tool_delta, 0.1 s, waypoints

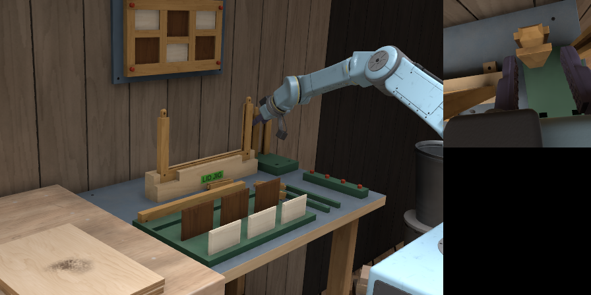R 127 374 1612, -54 65 54, 70 0 71, 40. Base. Camera 511, 1 28 96, 100 -5 0

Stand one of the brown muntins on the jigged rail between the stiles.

R505504517500500500496 B500501500
